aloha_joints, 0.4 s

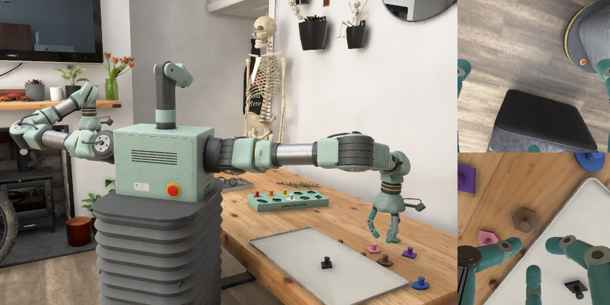R joints 63 114 -82 90 -104 87 -8, 169 -701 106, 0 1 -100, -74 67 0, 32, tips 0 -24 147, 21 12 146, -21 12 146. L joints 154 89 -119 122 -145 165 -128, 276 458 287, 0 0 -100, 0 -100 0, 142, tips 0 82 147, 71 -41 147, -71 -41 147. Torso joints 307. Base. Camera -1037 -480 609, 95 25 -21, 25 -97 2
[2.682, 1.557, -2.084, 2.123, -2.526, 2.876, -2.228, 1.00, 0.000, 0.082, 0.147, 0.071, -0.041, 0.147, -0.071, -0.041, 0.147, 1.102, 1.982, -1.439, 1.566, -1.814, 1.514, -0.141, 0.22, 0.000, -0.024, 0.147, 0.021, 0.012, 0.146, -0.021, 0.012, 0.146, 0.307, 0.000, 0.000, 0.000]

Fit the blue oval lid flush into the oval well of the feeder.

[2.681, 1.556, -2.084, 2.123, -2.523, 2.873, -2.225, 1.00, 0.000, 0.082, 0.147, 0.071, -0.041, 0.147, -0.071, -0.041, 0.147, 1.145, 2.004, -1.601, 1.243, -1.676, 1.469, -0.469, 0.22, 0.000, -0.023, 0.146, 0.020, 0.012, 0.146, -0.021, 0.012, 0.146, 0.308, 0.000, 0.000, 0.000]
